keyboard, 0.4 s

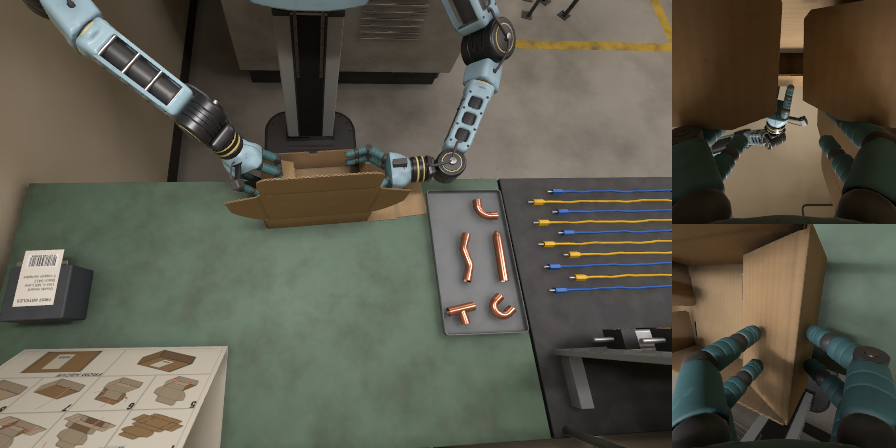R -114 728 342, 44 89 -13, -89 42 -19, 40, tips 19 -28 131, 19 28 131, -19 28 131, -19 -29 131. L 83 701 352, -99 15 -6, 6 0 -100, 73, tips 18 45 131, 19 -44 131, -19 -45 131, -19 44 131. Base. Camera 795, 6 95 31, 100 -6 0

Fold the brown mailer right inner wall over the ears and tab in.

R> d1 f22 s2 e3 j12 L> d1 z2 index 0 -1 0
